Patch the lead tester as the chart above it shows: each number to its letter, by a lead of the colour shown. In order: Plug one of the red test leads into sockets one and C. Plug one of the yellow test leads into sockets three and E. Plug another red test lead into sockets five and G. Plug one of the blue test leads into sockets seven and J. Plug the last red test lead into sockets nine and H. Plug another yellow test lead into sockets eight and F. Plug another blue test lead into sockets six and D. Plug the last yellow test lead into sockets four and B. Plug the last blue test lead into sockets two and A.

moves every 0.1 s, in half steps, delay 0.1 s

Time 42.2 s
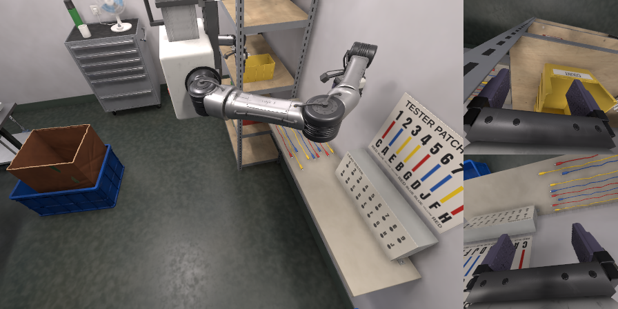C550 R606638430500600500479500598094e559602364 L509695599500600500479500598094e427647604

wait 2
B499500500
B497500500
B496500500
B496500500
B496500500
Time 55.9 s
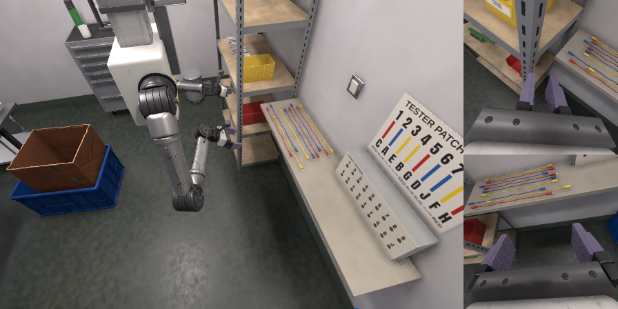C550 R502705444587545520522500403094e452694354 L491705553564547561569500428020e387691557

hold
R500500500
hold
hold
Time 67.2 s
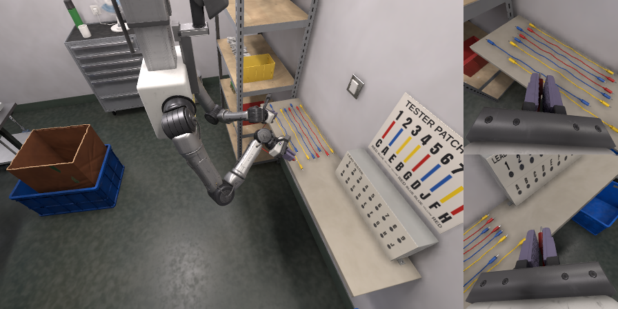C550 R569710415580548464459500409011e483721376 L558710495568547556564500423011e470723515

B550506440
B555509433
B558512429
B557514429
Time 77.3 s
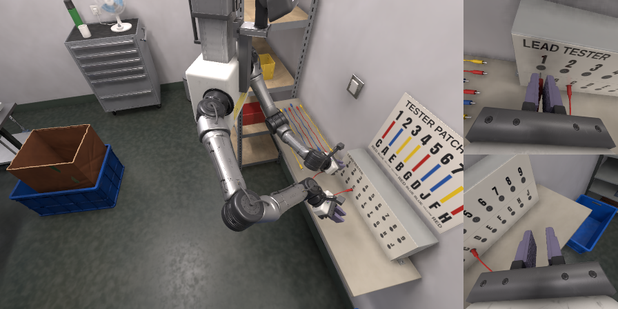C550 R602709338576547455449500414020e504652321 L627717408587547517519500402011e556706475

L519498504500502502500
L517500504
L519500504500500500500
L523498505
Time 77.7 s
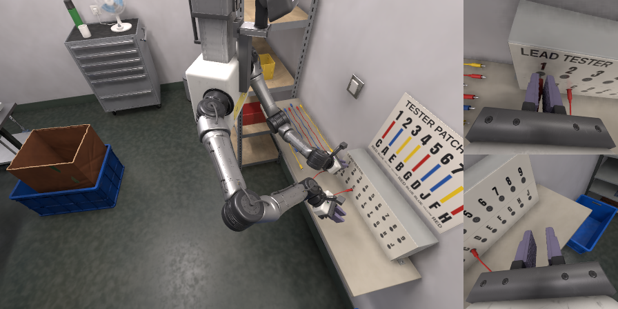C550 R602709338576547455449500414020e504652321 L631717409586548516518500402011e557705475

L527496509
R504498500 L527496511
L527496509
hold
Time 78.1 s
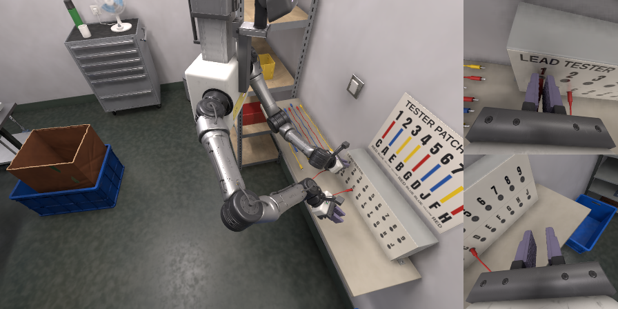C550 R601709338576547455449499414020e503652321 L633717409586549516518500402011e559705475

L511496505
L506496501
L504498502
hold
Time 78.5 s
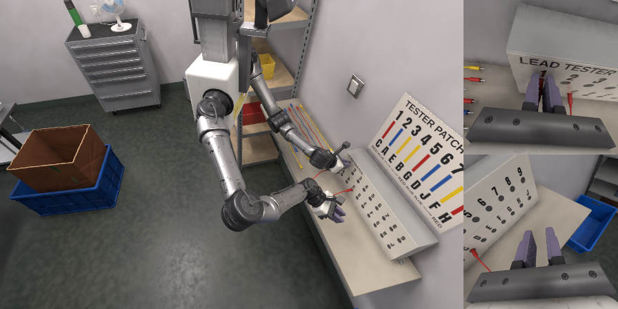C550 R602709338576547455450500414020e504652321 L633717409586549516518500402011e559705475

hold
L502500500500500500500
hold
hold
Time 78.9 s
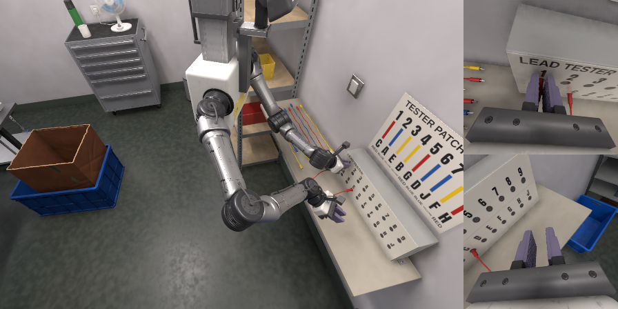C550 R602709338576547455450500414020e504652321 L633717409586548516519500402011e559705475

hold
L500500500
hold
hold
hold
L500500500500500500510
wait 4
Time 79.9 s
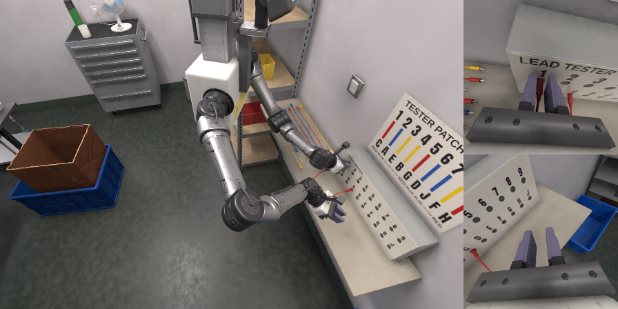C550 R602709338576547455449500414020e504652321 L633717409586548516519500402020e559705475

hold
R498500504 L498496498
R496500519 L488486497500500498500
R494502539 L474476503
R487502566 L454468523
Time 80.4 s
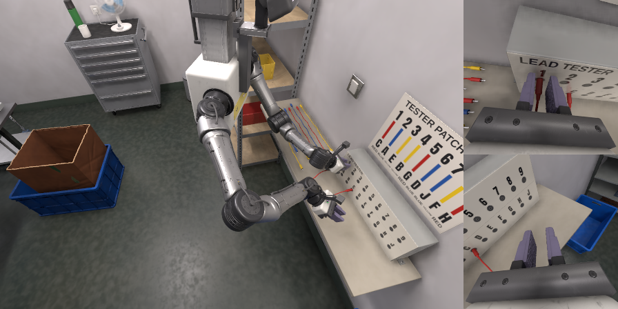C550 R602709340576547455450500414020e504653321 L632716409586548516518500402021e558705475

R484502586500502500500 L443464549500498500500
R483502597 L454478586
R483502597 L471492614
R483500597e550522529 L479500629502496500500
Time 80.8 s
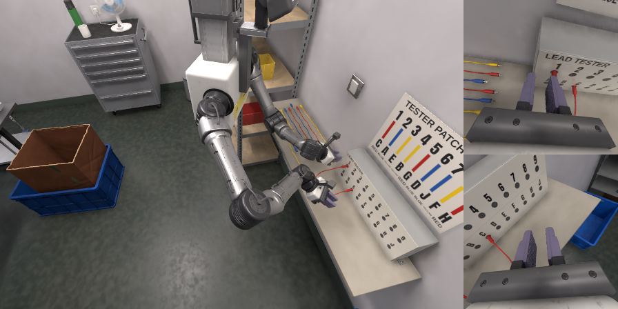C550 R599709357576547455449500414020e510656324 L622710419586548516519499402021e554713484

R481502597e554520532 L479502629
R483502595 L479502629500496500500
R483502595 L479500629500496500500
R484500592 L479500629
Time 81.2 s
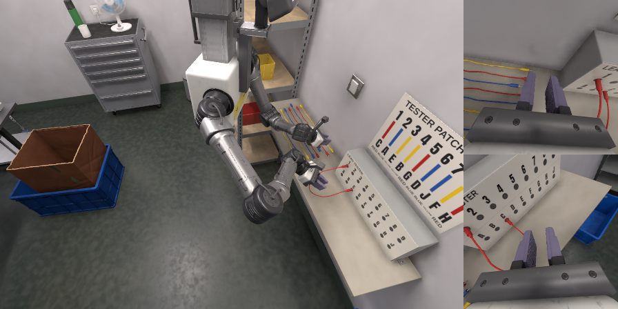C550 R595710378576547455449500414020e521662331 L617709447586548518520500402021e550722508

R485500582 L482500621502496500500
R489502560 L484500592
R494502535 L491500559
R497500512 L497500529
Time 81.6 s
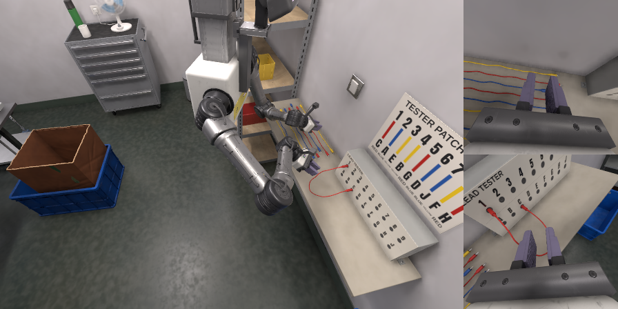C550 R591710396576547455449500414020e531668341 L612709471586548520522500402021e544724529

hold
L500500500
hold
B499499501
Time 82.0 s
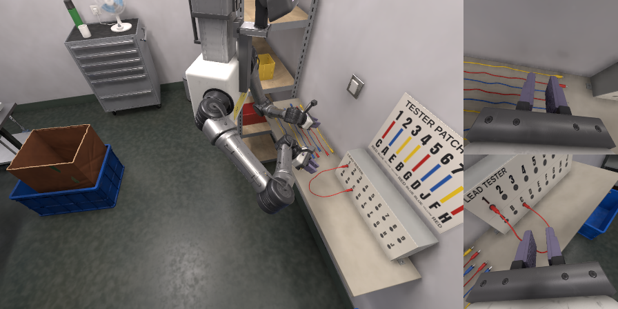C550 R591710397576547455449500414020e532669342 L612709475586548520523500403021e543724533

B494496509
B484490522
B472484536
R492502501 B462479549
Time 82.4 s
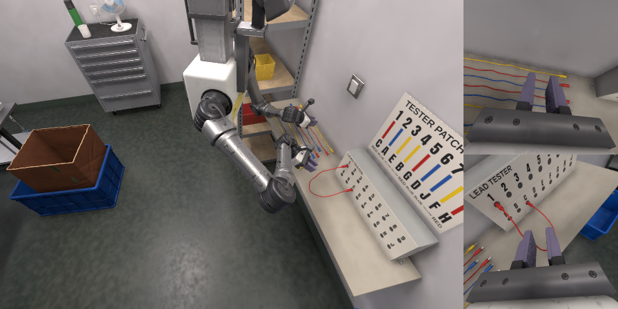C550 R590709401578547458453500412020e533669343 L607709479585547524527500404021e538724534

B454475559
B446475566
B442477569
B441479570
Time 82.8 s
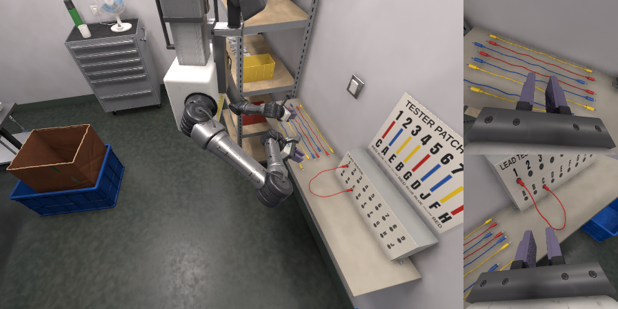C550 R576709417584547473470500405020e532669349 L579709497579548539544500410021e504724538

B443483567
B448488561
B456492551
B466495540
